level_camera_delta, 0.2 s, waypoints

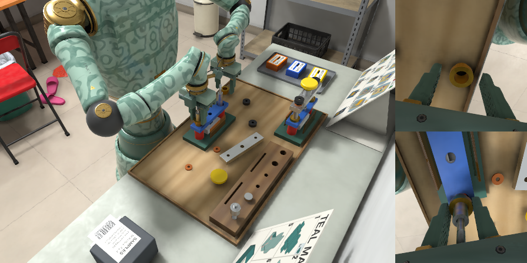R -23 710 766, 0 100 0, 80 -1 -61, 31. L 81 786 1022, 0 100 0, -79 0 61, 54. Base. Camera 822, -3 71 70, 100 4 0

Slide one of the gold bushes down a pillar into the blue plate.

R500499500500500500527 L500500500 B500500500
